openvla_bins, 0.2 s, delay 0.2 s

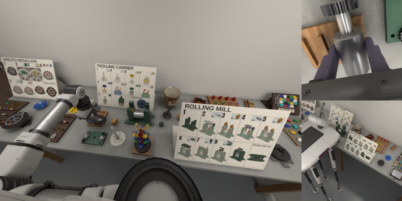R -352 116 627, 0 70 71, -11 71 -70, 42. Base. Head 9 46. Camera 1457, 0 -70 -72

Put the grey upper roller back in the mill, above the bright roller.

154 106 111 128 128 128 75 128 128 128 128 128
